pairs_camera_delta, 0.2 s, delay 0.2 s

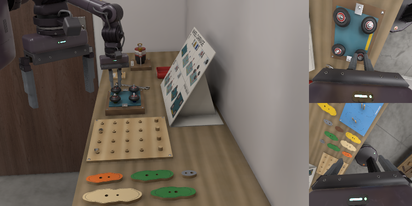R -181 -20 712, 2 92 39, -77 26 -59, 110. L -158 -77 1469, 2 92 39, -97 11 -20, 19. Base. Camera 571, -2 -92 -39

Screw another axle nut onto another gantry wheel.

R: position x=+0 y=+0 z=+0 rotation rx=+0.1 ry=+0.0 rz=+0.0 | L: position x=+0 y=-1 z=+3 rotation rx=-1.0 ry=-41.9 rz=-17.8 | base forward=+0 left=+0 turn_left=+0.0
